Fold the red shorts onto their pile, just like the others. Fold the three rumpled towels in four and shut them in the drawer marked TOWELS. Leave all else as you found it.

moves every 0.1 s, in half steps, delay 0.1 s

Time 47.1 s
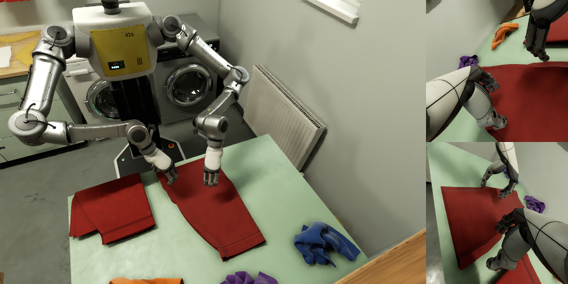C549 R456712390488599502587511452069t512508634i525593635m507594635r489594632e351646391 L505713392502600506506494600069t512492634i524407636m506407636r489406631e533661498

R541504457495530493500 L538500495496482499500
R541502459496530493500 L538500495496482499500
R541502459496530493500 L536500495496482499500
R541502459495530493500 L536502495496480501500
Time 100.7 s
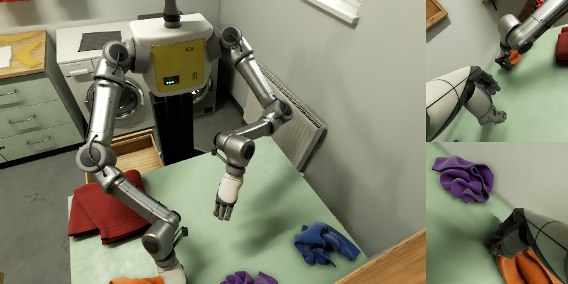C549 R481732292500600500548500412003t516534636i525553635m507553636r489552632e406664374 L515693346500600500529500596050t513482634i524416635m507417636r489416631e574663439

Rt506545478i494479490m498487493
Rt507547475i493477488m498486492
Rt507547475
Rt507547475
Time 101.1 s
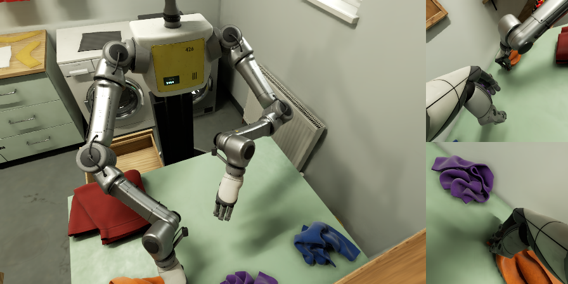C549 R481732291500600500548500412000t516537635i526550634m508552636r489552632e406664374 L515693346500600500529500596050t513482634i524416635m507417636r489416631e574663439

Rt507547475i493478488
Rt507547475
Rt507547475
Rt507547475
Rt507547475
R499502504t507547475
R497490505500502498500t507547475
R497474505498502498500t507547475
R495458507495500497500t507547475
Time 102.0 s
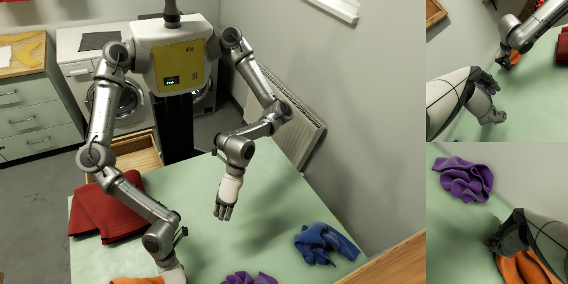C549 R481732292500600500547500412000t516538635i525551635m508553636r489552632e405664374 L515693346500600500529500596050t513482634i524416635m507417636r489416631e574663440

R496444509495500497500t507547475
R494438509495500497500t507547475
R497438507493500497500t507547475
R497444507t507547475e480478494
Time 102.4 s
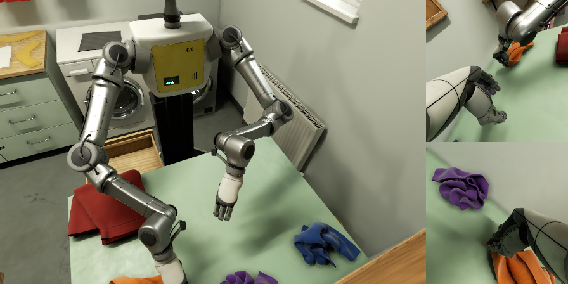C549 R480722292502600496547496412000t516538635i525551635m508553636r489552632e398662374 L515693346500600500529500596050t513482634i524416635m507417636r489416631e574663440

R497452507496500499500t507547475e484478491
R497460507498500498500t507547475
R499474504498500498500t507547475
R501486504t507547475
